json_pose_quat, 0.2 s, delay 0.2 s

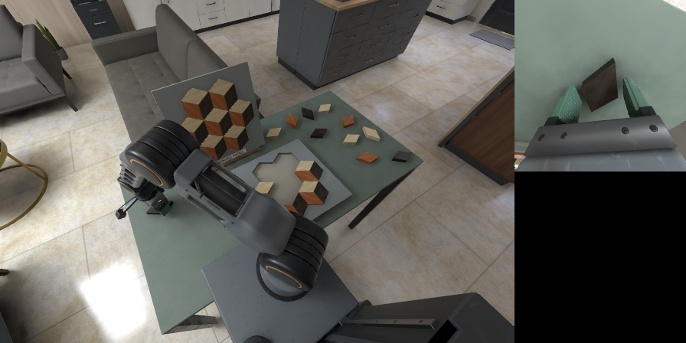R 502 252 866, 0 0 -100, 89 45 1, 68. Base. Camera 1 128 1600, 48 -31 -82, -54 -84 0
{"arm": {"position": [0.502, 0.252, 0.866], "rotation": [0.000, 0.525, 0.851, 0.003], "gripper": 0.068}, "base": [0.000, 0.000, 0.000]}

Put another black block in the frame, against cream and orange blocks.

{"arm": {"gripper": 0.048}}
